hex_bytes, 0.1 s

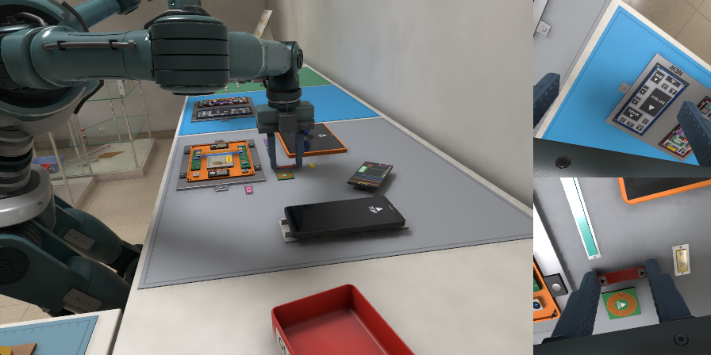R 23 309 740, -1 100 1, 99 1 12, 43. L -215 101 1067, 0 100 0, -46 0 89, 110. Base. Camera 1179, -2 42 91, 100 6 0

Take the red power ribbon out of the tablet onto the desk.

80180681C800800800AF0800800800800800800000800800800
